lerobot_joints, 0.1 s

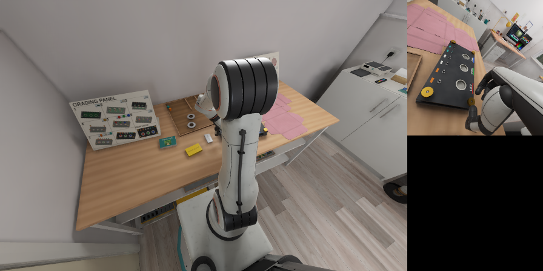R joints 12 15 122 -60 74 112, 444 -214 58, 0 1 -100, -50 -87 0, 20, tips 24 37 154, 24 96 157, 8 61 106, -14 57 93, -31 56 85. Torso joints 471. Base. Camera 11 126 732, 58 -25 -78, -40 -92 0
{"j1.pos": 11.7, "j2.pos": 15.2, "j3.pos": 121.5, "j4.pos": -60.3, "j5.pos": 74.2, "j6.pos": 112.2, "grip.pos": 15, "thumb_x.pos": 23.7, "thumb_y.pos": 37.4, "thumb_z.pos": 154.5, "index_x.pos": 24.1, "index_y.pos": 95.7, "index_z.pos": 156.7, "middle_x.pos": 8.4, "middle_y.pos": 61.4, "middle_z.pos": 105.6, "ring_x.pos": -14.0, "ring_y.pos": 56.8, "ring_z.pos": 93.3, "little_x.pos": -30.7, "little_y.pos": 56.0, "little_z.pos": 84.6, "t1.pos": 470.8, "forward.pos": 0.0, "left.pos": 0.0, "turn_left.pos": 0.0}

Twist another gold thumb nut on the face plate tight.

{"j1.pos": 11.4, "j2.pos": 16.9, "j3.pos": 121.9, "j4.pos": -60.9, "j5.pos": 72.6, "j6.pos": 114.3, "grip.pos": 15, "thumb_x.pos": 23.6, "thumb_y.pos": 37.4, "thumb_z.pos": 154.4, "index_x.pos": 24.0, "index_y.pos": 95.5, "index_z.pos": 156.7, "middle_x.pos": 8.3, "middle_y.pos": 61.5, "middle_z.pos": 105.9, "ring_x.pos": -14.1, "ring_y.pos": 56.9, "ring_z.pos": 93.5, "little_x.pos": -30.4, "little_y.pos": 56.0, "little_z.pos": 84.6, "t1.pos": 470.8, "forward.pos": 0.1, "left.pos": 0.1, "turn_left.pos": 0.0}
